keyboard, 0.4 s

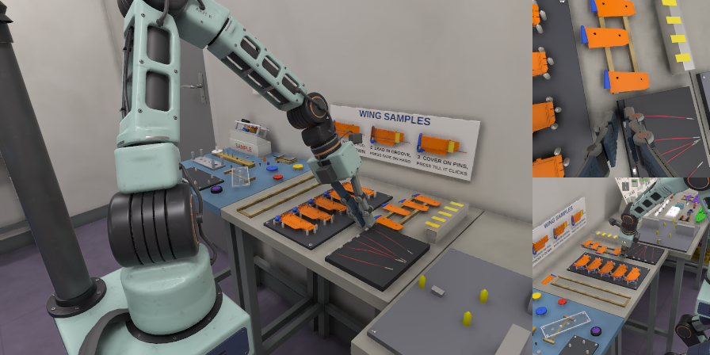R 197 397 680, 43 90 -9, 65 -38 -66, 12. Base. Camera 423, -3 38 92, 100 7 0

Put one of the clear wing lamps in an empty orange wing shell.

> d1 f3
